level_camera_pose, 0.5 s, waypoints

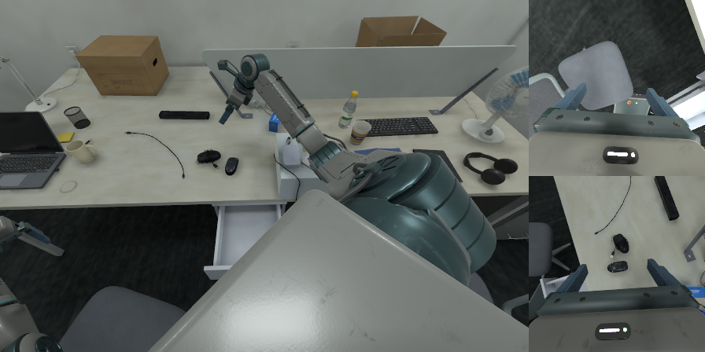R -135 489 706, -52 84 17, 22 -6 97, 110. L -653 594 204, 0 100 0, 68 0 73, 110. Camera 1583, 0 78 63, 100 0 0
R466622427448584517522494597110 L337648301500600500568500573110

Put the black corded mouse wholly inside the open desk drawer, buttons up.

R436621444451587512512493599110 L337650301500600500568500573110
